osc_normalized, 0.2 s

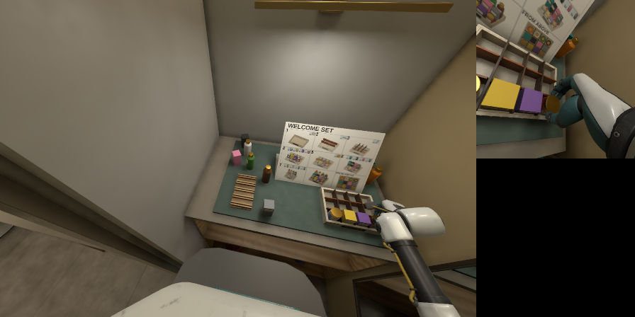R 411 -491 82, -6 -13 -99, 94 -35 -1, 36, tips 15 19 124, 24 70 125, 6 70 125, -10 43 57, -22 41 52. Base. Camera 67 10 719, 65 13 -75, 20 -98 0

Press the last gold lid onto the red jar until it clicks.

[0.001, 0.003, -0.022, 0.000, 0.000, 0.000, 0.57, 0.000, 0.000, 0.000, 0.004, -0.007, 0.000, 0.000, 0.000, 0.000, 0.000, -0.001, -0.007, 0.004, 0.000, -0.008, 0.000, 0.000, 0.000]
